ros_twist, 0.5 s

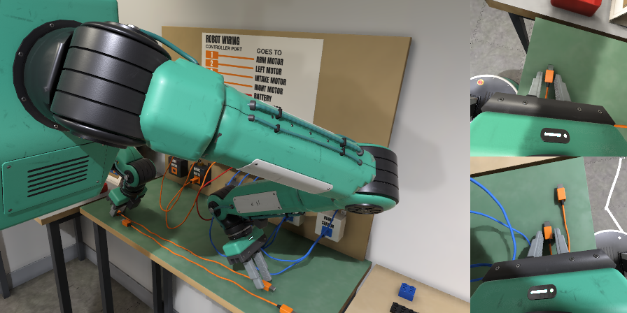R 442 -247 820, 3 -57 -82, -100 -5 0, 24. L 406 296 818, -3 58 -81, 100 5 1, 26. Base. Camera -146 -589 1385, 75 57 -35, 62 -79 5

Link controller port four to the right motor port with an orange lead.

right_twist: {linear: {x: 0.000, y: -0.001, z: -0.009}, angular: {x: 0.00, y: 0.00, z: -0.01}}
right_gripper: {position: 0.024}
left_twist: {linear: {x: 0.001, y: -0.001, z: -0.009}, angular: {x: 0.00, y: 0.00, z: -0.01}}
left_gripper: {position: 0.026}
cmd_vel: {linear: {x: 0.000, y: 0.000}, angular: {z: 0.000}}
